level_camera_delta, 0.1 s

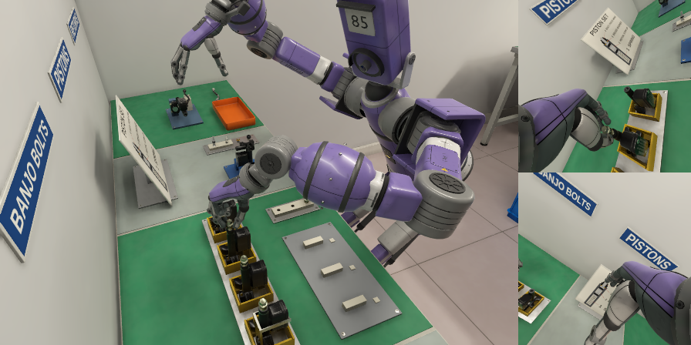R -159 309 844, 0 100 0, -94 0 -35, 96, tips 15 -12 123, 21 106 124, 4 106 125, -13 107 122. L -89 546 553, -8 99 -12, 94 3 -34, 15, tips 14 -32 125, 23 -64 125, 6 -60 125, -10 -43 56. Base. Camera 1491, -2 59 80, 100 4 0

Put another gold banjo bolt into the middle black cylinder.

R500500500 L499501502503448499509t500504499i500499500m500492500r500503506 B500500500
